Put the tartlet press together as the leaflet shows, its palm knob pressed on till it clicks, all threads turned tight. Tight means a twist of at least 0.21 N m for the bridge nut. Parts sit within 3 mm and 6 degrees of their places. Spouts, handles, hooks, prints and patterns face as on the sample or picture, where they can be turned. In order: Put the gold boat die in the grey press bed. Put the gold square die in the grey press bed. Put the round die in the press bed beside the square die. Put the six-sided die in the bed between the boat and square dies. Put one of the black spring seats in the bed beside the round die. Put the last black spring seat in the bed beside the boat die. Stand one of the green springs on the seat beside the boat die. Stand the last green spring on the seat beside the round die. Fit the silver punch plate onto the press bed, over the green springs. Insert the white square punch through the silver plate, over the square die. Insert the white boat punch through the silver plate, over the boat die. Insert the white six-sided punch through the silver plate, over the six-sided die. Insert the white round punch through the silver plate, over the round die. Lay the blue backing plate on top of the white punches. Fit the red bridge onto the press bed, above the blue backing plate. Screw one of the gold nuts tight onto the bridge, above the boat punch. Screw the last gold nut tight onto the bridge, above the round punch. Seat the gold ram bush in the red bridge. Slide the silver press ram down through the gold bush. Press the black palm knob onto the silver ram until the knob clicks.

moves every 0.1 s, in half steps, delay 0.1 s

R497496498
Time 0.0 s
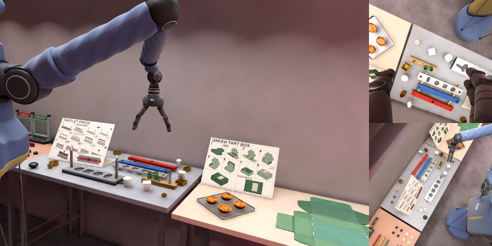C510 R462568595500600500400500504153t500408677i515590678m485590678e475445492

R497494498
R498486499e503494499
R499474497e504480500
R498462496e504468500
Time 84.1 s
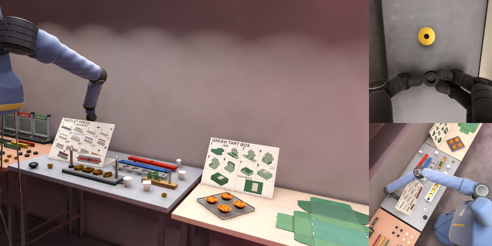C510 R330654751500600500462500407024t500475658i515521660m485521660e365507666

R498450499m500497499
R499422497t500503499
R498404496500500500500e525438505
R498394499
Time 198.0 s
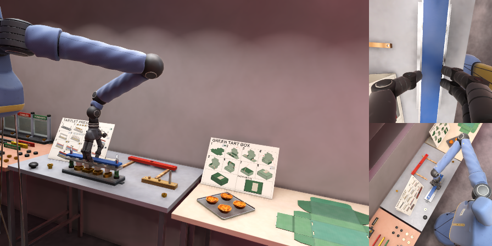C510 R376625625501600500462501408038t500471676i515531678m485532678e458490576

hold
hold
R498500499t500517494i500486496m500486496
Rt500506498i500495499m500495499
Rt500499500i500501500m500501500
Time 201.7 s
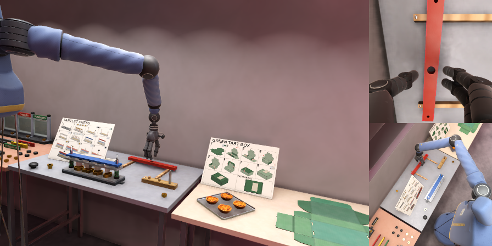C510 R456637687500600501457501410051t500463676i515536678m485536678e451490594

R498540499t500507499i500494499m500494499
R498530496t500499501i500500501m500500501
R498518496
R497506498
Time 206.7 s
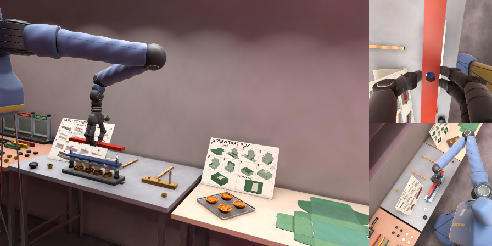C510 R378602625500600501462501408032t500473676i515527678m485527678e461480568

R498518496
hold
hold
hold
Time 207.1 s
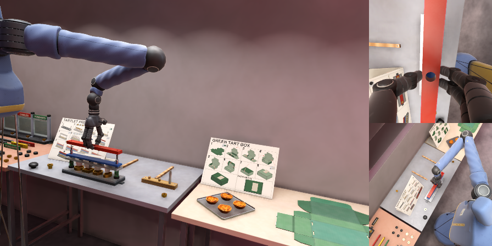C510 R376606625500600501462501408032t500473676i515527678m485527678e460481570

hold
hold
R497496501
hold
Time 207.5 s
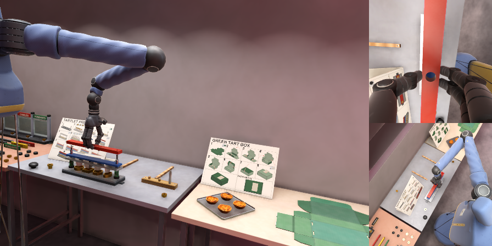C510 R376606625500600501462501408032t500473676i515527678m485527678e460481570

hold
hold
R497502498498498499500
R496512500
R496512500498500499500
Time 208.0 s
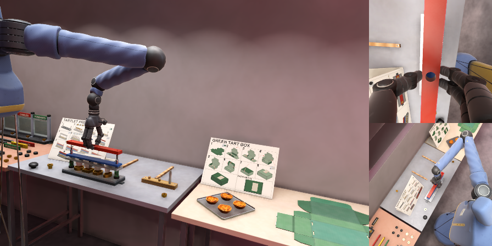C510 R376607625500600500462500407032t500473676i515527678m485527678e460482571

R498506499
R498504499
R497502498
R497498498
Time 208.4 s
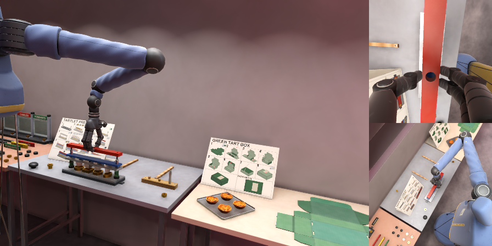C510 R376611625500600499462499407032t500473676i515527678m485527678e459484573

Rt500524490
hold
hold
R498506499
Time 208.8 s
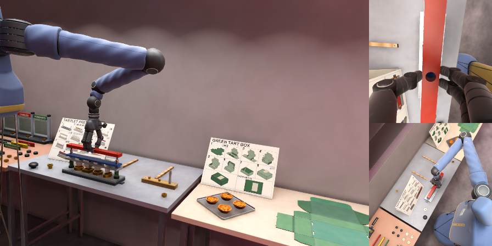C510 R376611625500600499462500407032t500473676i515527678m485527678e459484573

R497518498
R497518498
R497510498
hold
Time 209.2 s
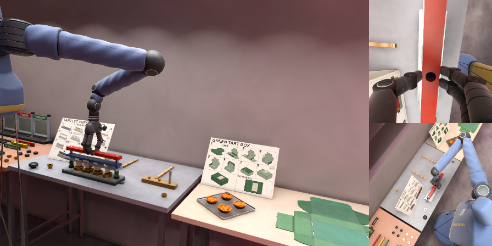C510 R376616625500600499462499407032t500473676i515527678m485527678e459486574

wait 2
R498502499t500512496i500490497m500490498
Rt500500501i500499500m500499500
R497500498t500499500i500501500m500501500
R497496498t500498500i500503500m500503500
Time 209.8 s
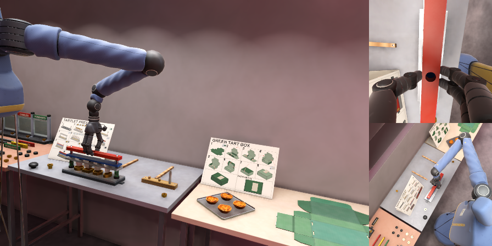C510 R376616625500600499462500407035t500471677i515528678m485528678e459486574

R498478499t500497499i500504500m500504500
R502456497500498500500t500495500i500506500m500506500e506474482
R514438488500496500500t500495500i500504500
R534432478500494500500m500502500
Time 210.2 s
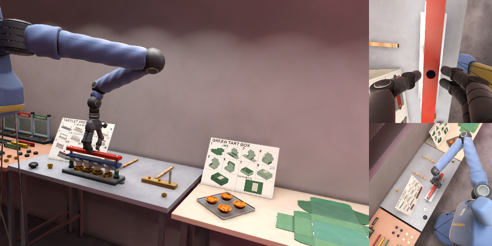C510 R377610625500600500463500407044t500467676i515533678m485533678e459484573

R559446467500490500500
R578464458498484499500
R588476457498484499500
R591484456500484500500
